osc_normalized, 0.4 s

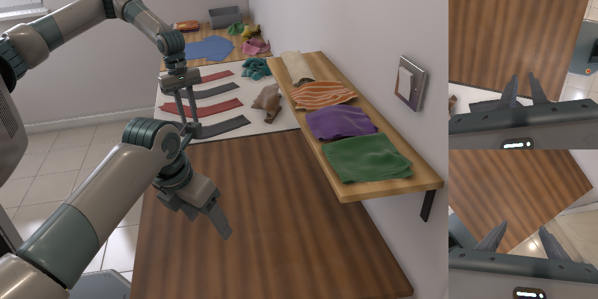R 603 -276 991, 22 22 -95, 71 -71 0, 81. L 565 268 932, 6 -16 -98, -94 -34 0, 28. Base. Camera 643 -810 1528, 2 83 -56, 99 -10 -11

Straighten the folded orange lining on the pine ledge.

[0.000, 0.000, 0.000, 0.000, 0.000, 0.000, -0.26, -0.086, 0.000, 0.127, -0.028, -0.012, 0.096, 0.01, 0.000, 0.000, 0.000]
